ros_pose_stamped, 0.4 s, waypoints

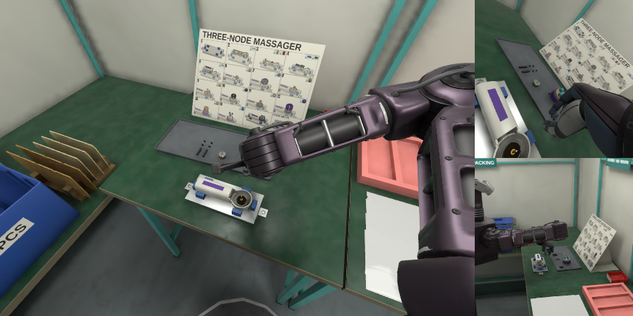R 450 -70 895, 4 2 -100, 100 -6 4, 6, tips 13 25 104, 13 50 105, 5 37 61, -8 34 54, -18 33 49. Base. Camera 128 -11 1316, 65 -8 -76, -12 -99 0
pose: {position: {x: 0.4503, y: -0.0704, z: 0.8947}, orientation: {x: 0.728, y: 0.685, z: 0.024, w: 0.006}}
gripper: {position: 0.0055}
thumb: {thumb_x: 0.0128, thumb_y: 0.0254, thumb_z: 0.1041}
index: {index_x: 0.0132, index_y: 0.0503, index_z: 0.1050}
middle: {middle_x: 0.0051, middle_y: 0.0367, middle_z: 0.0607}
ring: {ring_x: -0.0084, ring_y: 0.0338, ring_z: 0.0540}
little: {little_x: -0.0182, little_y: 0.0331, little_z: 0.0490}
base: {forward: 0.0000, left: 0.0000, turn_left: 0.000}

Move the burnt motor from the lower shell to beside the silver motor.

pose: {position: {x: 0.4082, y: -0.0588, z: 0.8956}, orientation: {x: 0.842, y: 0.539, z: 0.004, w: 0.000}}
gripper: {position: 0.0062}
thumb: {thumb_x: 0.0127, thumb_y: 0.0257, thumb_z: 0.1042}
index: {index_x: 0.0131, index_y: 0.0526, index_z: 0.1051}
middle: {middle_x: 0.0051, middle_y: 0.0367, middle_z: 0.0620}
ring: {ring_x: -0.0084, ring_y: 0.0338, ring_z: 0.0553}
little: {little_x: -0.0182, little_y: 0.0331, little_z: 0.0502}
